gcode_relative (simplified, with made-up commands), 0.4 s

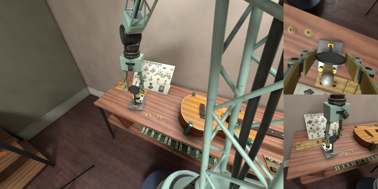R 603 214 224, 2 0 -100, 30 95 0, 81. Base. Head -5 42. Camera 64 203 653, 74 -6 -67, -8 -100 0

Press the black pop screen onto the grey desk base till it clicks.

G91 G1 X-0.2 Y0.3 Z-6.1 A0.0 B0.0 C0.0 S72.2
